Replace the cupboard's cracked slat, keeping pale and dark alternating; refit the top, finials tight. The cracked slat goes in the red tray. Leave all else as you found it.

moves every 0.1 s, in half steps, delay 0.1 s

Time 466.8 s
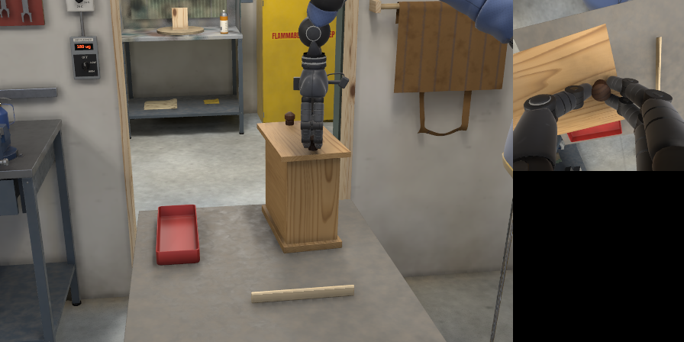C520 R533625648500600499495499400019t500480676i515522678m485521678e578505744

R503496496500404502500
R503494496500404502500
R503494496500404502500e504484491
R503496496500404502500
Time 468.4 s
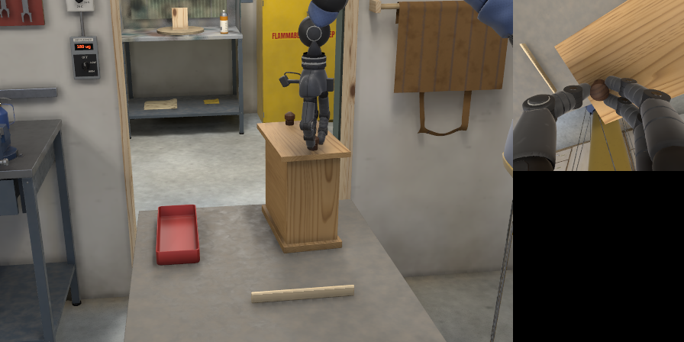C520 R533625647500600500524500597019t500478676i515519678m485519678e582488733

R505492497498404502500e510480490
R504492499500404502500e508478487
R504492499500404502500e508480487
R504492499500404502500e510480490
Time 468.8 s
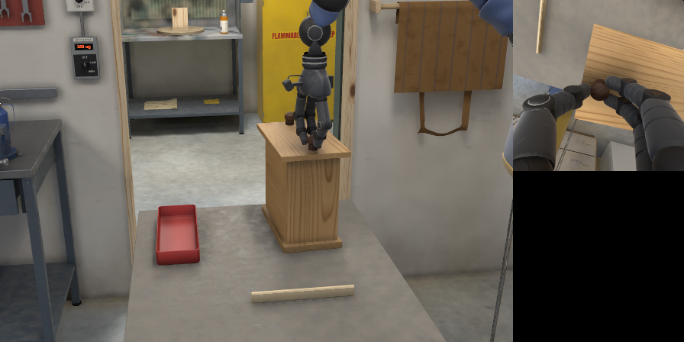C520 R534625647500600500452500588019t500478676i515520679m485519678e584483730

R504490499500404502500e510482488
R504492499500422502500e508486491
R502492498500462500500e503494496
R502492498e500500502
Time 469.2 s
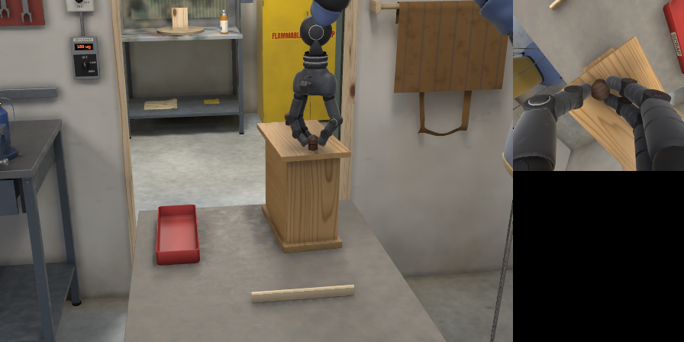C520 R534624647500600500410499543019t500479676i515521679m485520678e587479727

R503494496500500500500e499502504
Re499502504
hold
hold
R503498496
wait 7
R503496496500502500500t500507498i500494498m500495499e496512511
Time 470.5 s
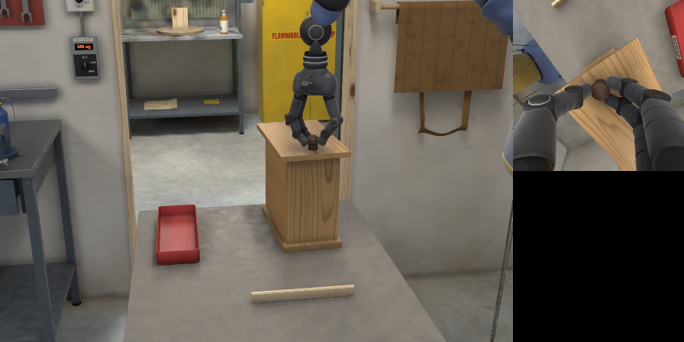C520 R534624647500600500409500543019t500479676i515521679m485520678e586479726

R502494498500506500500t500503499i500498499m500498499e492522523
R502494498500514500500t500499500i500501500m500501500e488532530
R503496496500528500500t500498500i500502500m500502500
R501496496500556500500t500497500i500503500m500503500
